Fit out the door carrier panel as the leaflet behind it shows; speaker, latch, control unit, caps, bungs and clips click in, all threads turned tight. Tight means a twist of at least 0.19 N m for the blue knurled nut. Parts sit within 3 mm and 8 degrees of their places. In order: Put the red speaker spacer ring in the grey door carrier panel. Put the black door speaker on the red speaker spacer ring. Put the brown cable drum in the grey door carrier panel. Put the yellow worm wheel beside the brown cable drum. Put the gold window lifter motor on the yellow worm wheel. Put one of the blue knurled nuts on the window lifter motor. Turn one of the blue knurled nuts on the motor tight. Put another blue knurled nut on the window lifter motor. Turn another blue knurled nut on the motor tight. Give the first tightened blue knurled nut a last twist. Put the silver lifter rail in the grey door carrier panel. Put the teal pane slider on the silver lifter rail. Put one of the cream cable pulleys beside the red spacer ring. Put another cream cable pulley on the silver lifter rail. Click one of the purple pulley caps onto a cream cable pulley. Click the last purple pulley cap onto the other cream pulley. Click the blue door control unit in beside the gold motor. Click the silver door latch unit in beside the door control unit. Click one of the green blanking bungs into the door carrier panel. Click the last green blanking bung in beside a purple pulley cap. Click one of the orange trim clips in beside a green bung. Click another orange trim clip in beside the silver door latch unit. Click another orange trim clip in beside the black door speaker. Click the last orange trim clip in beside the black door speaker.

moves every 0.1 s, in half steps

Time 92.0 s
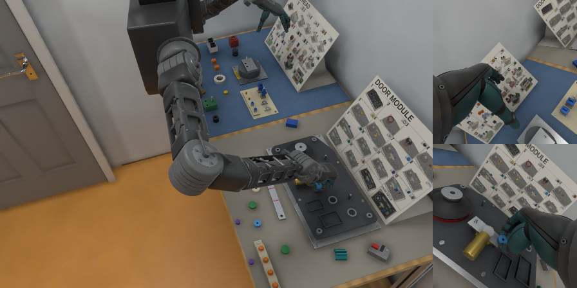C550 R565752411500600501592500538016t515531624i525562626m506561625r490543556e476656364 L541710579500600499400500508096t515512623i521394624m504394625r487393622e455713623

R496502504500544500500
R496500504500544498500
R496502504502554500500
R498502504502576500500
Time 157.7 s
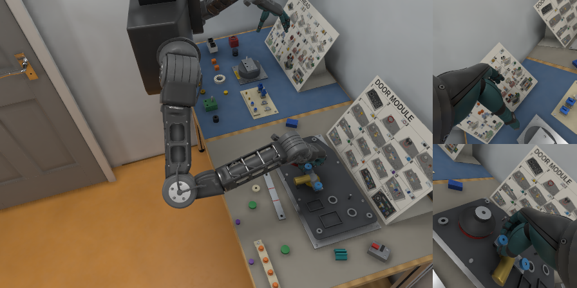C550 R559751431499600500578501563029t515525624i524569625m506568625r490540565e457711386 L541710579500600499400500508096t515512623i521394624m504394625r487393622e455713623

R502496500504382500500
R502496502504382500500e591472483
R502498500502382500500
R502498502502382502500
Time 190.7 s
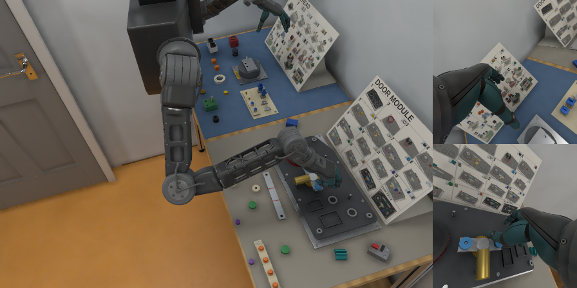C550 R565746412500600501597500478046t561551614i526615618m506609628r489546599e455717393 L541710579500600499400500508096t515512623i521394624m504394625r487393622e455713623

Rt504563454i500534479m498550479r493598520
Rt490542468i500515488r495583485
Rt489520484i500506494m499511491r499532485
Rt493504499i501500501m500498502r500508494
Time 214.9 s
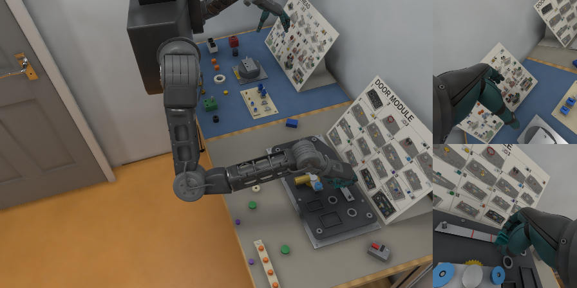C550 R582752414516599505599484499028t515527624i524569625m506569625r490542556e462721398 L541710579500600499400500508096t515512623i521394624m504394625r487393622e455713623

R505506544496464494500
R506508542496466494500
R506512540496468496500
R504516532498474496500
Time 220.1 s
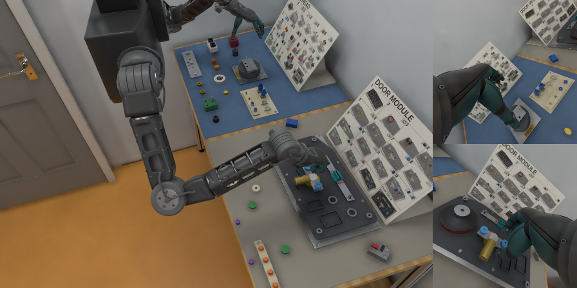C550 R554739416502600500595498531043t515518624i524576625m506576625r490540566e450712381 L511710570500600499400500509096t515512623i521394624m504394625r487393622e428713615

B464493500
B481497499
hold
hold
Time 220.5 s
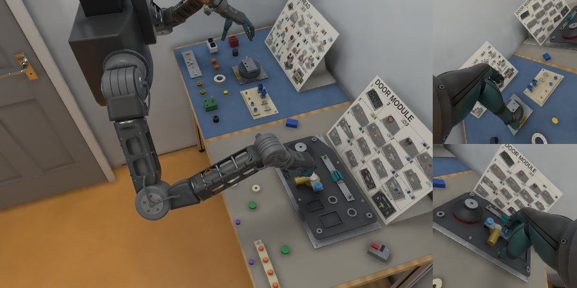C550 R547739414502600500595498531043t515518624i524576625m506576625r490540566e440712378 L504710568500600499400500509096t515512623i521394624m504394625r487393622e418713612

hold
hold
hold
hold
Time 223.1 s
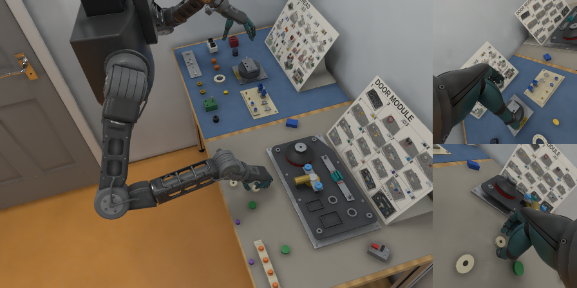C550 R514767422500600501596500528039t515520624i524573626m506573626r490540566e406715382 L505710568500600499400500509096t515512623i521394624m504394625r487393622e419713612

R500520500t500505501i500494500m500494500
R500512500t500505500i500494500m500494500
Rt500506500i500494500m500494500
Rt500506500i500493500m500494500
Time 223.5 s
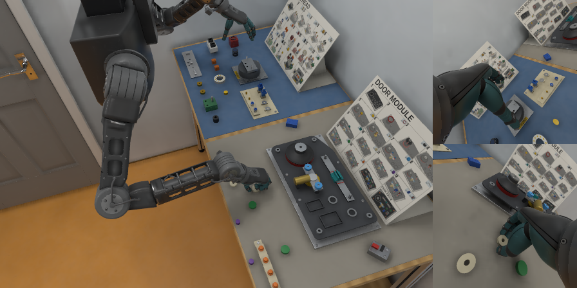C550 R514770422500600501596500528026t515524625i524565626m506565626r490540566e406715382 L505710568500600499400500509096t515512623i521394624m504394625r487393622e419713612

Rt500507499i500493499m500494499
Rt500503499i500493499m500494499
Rt500506498i500498499m500499499
R500500500t500511498i499497499m500498499r500500499
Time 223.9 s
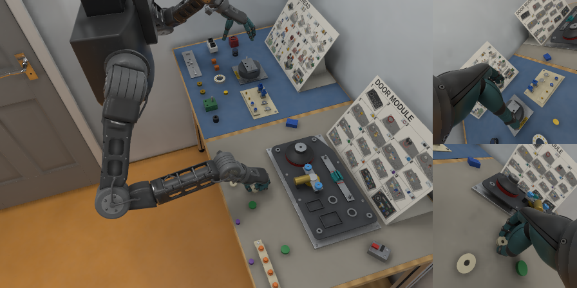C550 R514770422500600501596500528022t515524625i524560626m506561626r490540566e407715382 L505710568500600499400500509096t515512623i521394624m504394625r487393622e419713612

R500482500t501516496i499496498m500497498r500500497
R504458502t501516497i498493498m500494498
R516430505t502514497r500500497
R529414510t501509498i499494498m500495498r500500497
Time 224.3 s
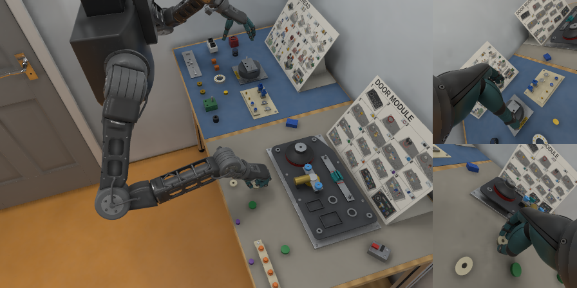C550 R515762423500600501596500528020t515527625i524562626m506562626r490540563e408714381 L505710568500600499400500509096t515512623i521394624m504394625r487393622e419713612

R551414517i499493498
R570426526t501510498r500500497
R586446531i499494499r500501497
R594466537e612522532
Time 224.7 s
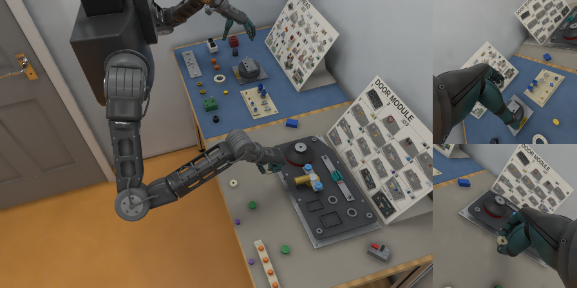C550 R528747427500600501596500528020t515527625i524562626m506561625r490540559e425716380 L505710568500600499400500509096t515512623i521394624m504394625r487393622e419713612

R600484538
R603496540500500500500i499494498m500497499r500501499
R602502538
R602504538t502512497i499493497m500496498r500501499
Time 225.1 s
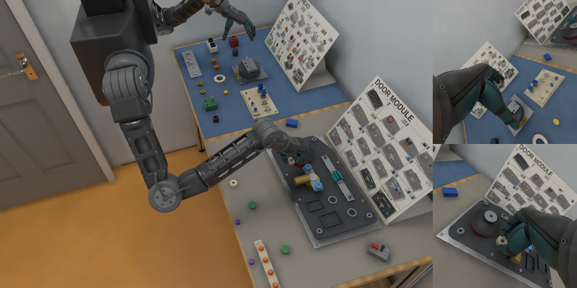C550 R546745434499600500596501529020t515527625i524562626m506561625r490541557e447719390 L505710568500600499400500509096t515512623i521394624m504394625r487393622e419713612

R602506538t502513496i498492497r499501499
R602510538t502514496m500495498
R598516536r500501499
R590522535500500500500
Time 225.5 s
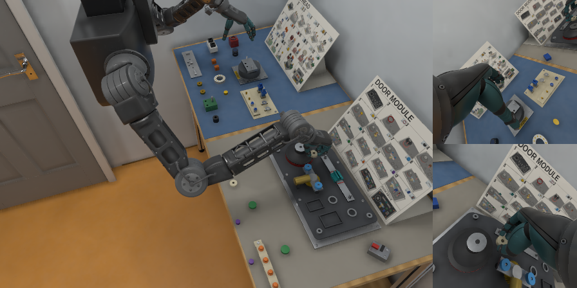C550 R569747443499600500596501529020t515527624i524562626m507561625r489543556e465717401 L505710568500600499400500509096t515512623i521394624m504394625r487393622e419713612

R568528526
R543530518
R518524507
Rt501511498i499493498m499496499
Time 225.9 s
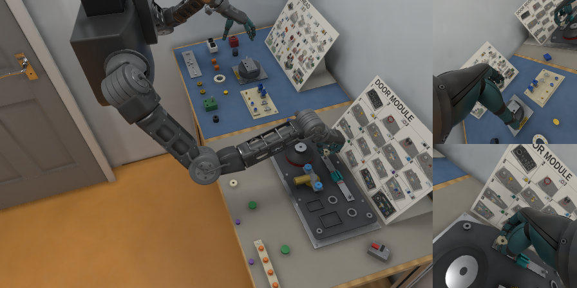C550 R579752447498600500596501529020t515527624i524562626m507561625r490543556e473715409 L505710568500600499400500509096t515512623i521394624m504394625r487393622e419713612

Rt501510498m499497499
hold
hold
R500504496502500498500
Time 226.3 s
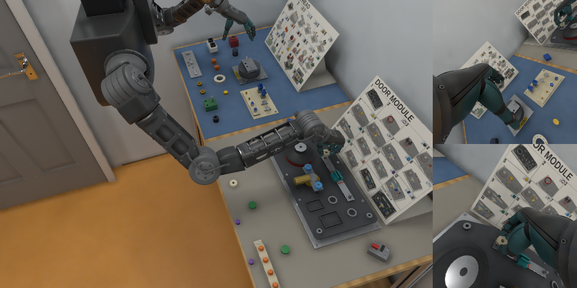C550 R579752447499600500596501529020t515527625i524562626m506561625r490543556e472715409 L505710568500600499400500509096t515512623i521394624m504394625r487393622e419713612

R500508494506502496500
R500512496
R498510500502500500500
R500508502
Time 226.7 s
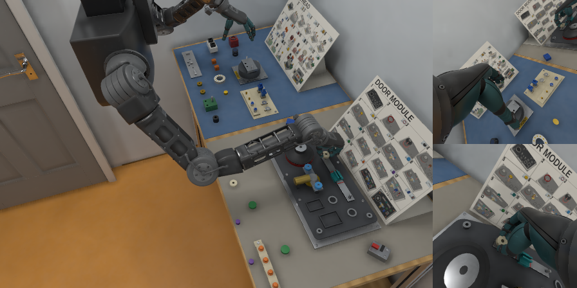C550 R579754446500600502596499528020t515527625i524562626m506561625r490543556e471716408 L505710568500600499400500509096t515512623i521394624m504394625r487393622e419713612

R500508500
hold
R500502500
hold
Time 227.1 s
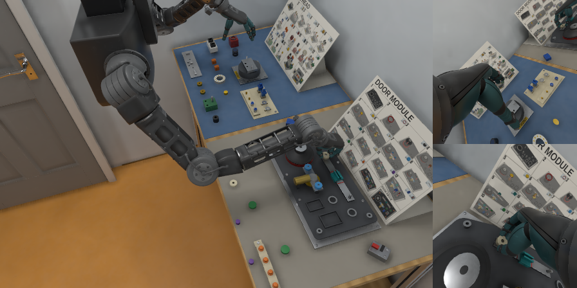C550 R579755446500600502596499528020t515527625i524562626m506561625r490543556e471716409 L505710568500600499400500509096t515512623i521394624m504394625r487393622e419713612

hold
R500506500
R500512500
R500518500
R500516500t501508499i499495499m500498500
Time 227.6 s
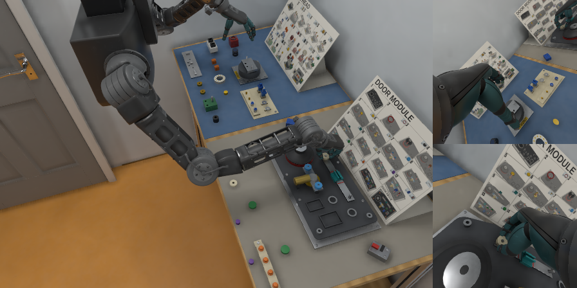C550 R579757446500600502596499528020t515527625i524562626m506561625r490543556e471717409 L505710568500600499400500509096t515512623i521394624m504394625r487393622e419713612

Rt500503500i500498500m500499500
R500500500t500499500i500501500m500501500
Rt500497500i500503500m500503500
Rt500495499i500505499m500505499
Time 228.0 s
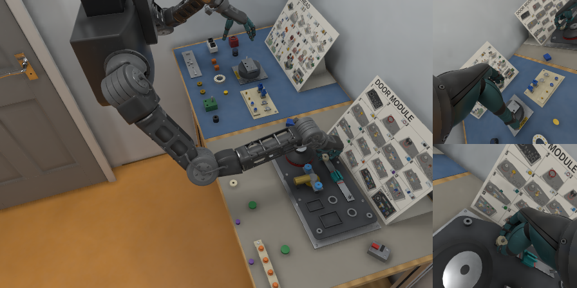C550 R579758446500600502596499528022t515525625i524563626m506562626r490543556e471717409 L505710568500600499400500509096t515512623i521394624m504394625r487393622e419713612

Rt500491499i500512499m500512499r500498504
Rt500496500i500509500m500510500r500499505
Rr500499505
R500496500t500501500i500502500r500499506
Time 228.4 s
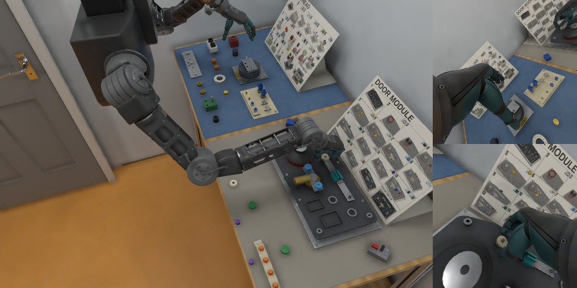C550 R579758446500600502596499528040t515519625i524574626m506573625r490542560e471717409 L505710568500600499400500509096t515512623i521394624m504394625r487393622e419713612

R498476500
R494454498m501501500r500499504
R480432495500496500500
R461426492500492500500
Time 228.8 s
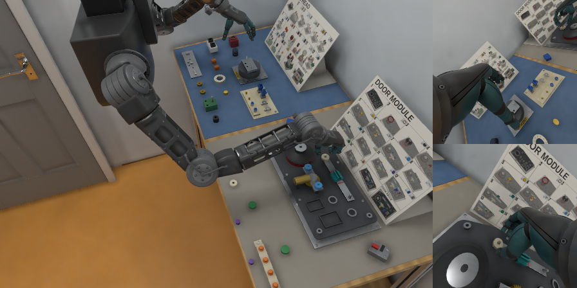C550 R578750446501600503596499529040t515520624i524575625m506574625r490540565e470716407 L505710568500600499400500509096t515512623i521394624m504394625r487393622e419713612

R435440486500488500500
R413466481500486502500
R397496478498482502500
R391516478498480500500
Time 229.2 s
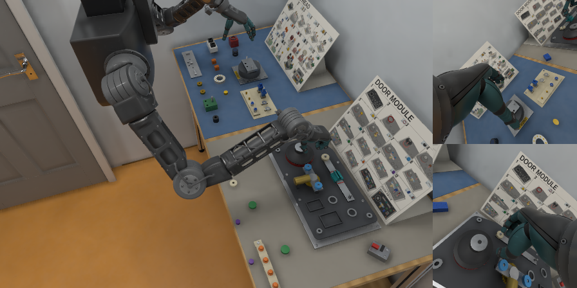C550 R562742443501600502592499538040t515520624i524575625m507574625r490540566e460717396 L505710568500600499400500509096t515512623i521394624m504394625r487393622e419713612

R389532478500480500500
R388538476500480502500
R391542478500480502500
R393542478498482502500e401486454
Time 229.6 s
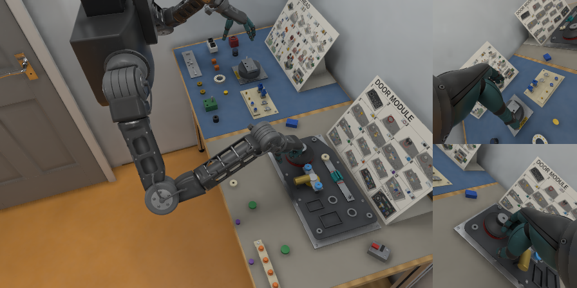C550 R539749438501600502586499551040t515520624i524575625m507574625r490540566e440717384 L505710568500600499400500509096t515512623i521394624m504394625r487393622e419713612

R393542478498482502500e399480460
R393542478500482502500
R395542478500480500500
R394540476500480500500
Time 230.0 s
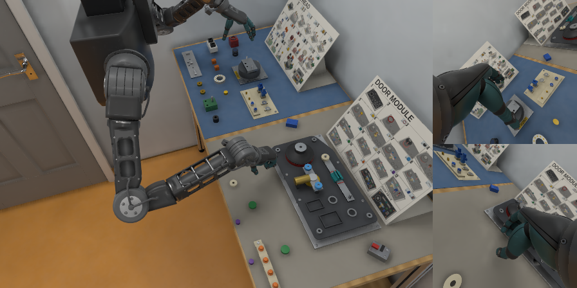C550 R517757434500600501579499561040t515520624i524575625m507574625r490540566e419712376 L505710568500600499400500509096t515512623i521394624m504394625r487393622e418713612

R395540478498482502500
R399538480498484502500
R417532483500486500500
R441524487500488500500
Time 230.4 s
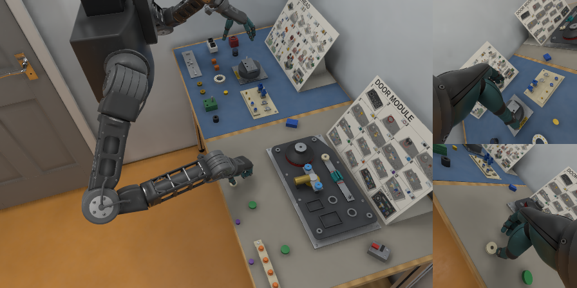C550 R499764430500600500572500569040t515520624i524575625m507574625r490540566e403701371 L505710568500600499400500509096t515512623i521394624m504394625r487393622e418713612

R470512494
R490504499
Re498506504
hold
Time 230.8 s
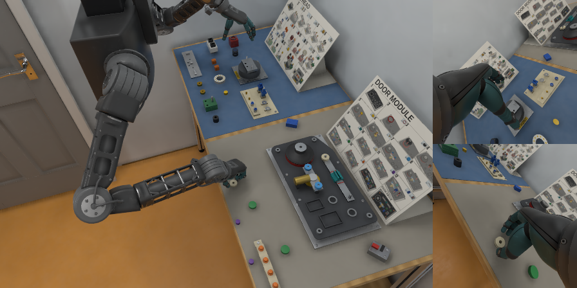C550 R493766429500600501569500572040t515520624i524575625m507574625r490540566e400699370 L505710568500600499400500509096t515512623i521394624m504394625r487393622e419713612

hold
R500508500
R500516500t500505500i500495500m500495500
R500520500
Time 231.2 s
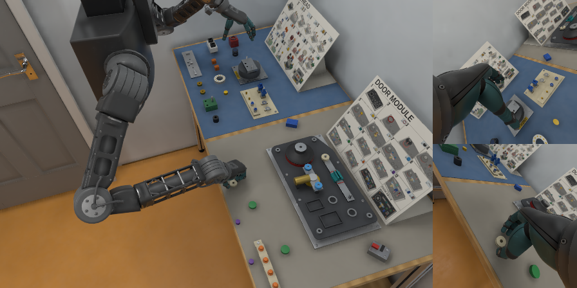C550 R493768429500600501569500572039t515520624i524574625m507574625r490540566e400700371 L505710568500600499400500509096t515512623i521394624m504394625r487393622e419713612

R500516502t500505500m500495500
R500510500t500504500i500495500m500495500
R500504500t500504500i500495500m500495500
Rt500504500m500495500
